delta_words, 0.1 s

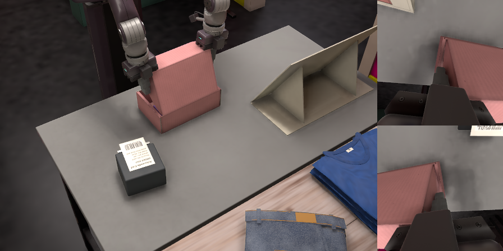R -148 888 1051, 9 99 5, -82 10 -56, 0. L 58 888 1188, -9 99 -6, -82 -11 -56, 0. Base. Camera 1029, -1 71 71, 100 1 0

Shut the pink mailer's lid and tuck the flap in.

R left 13 down 16 away 20 tipaway 0 L left 14 down 18 away 21 tipaway 0 open 3 B500500500
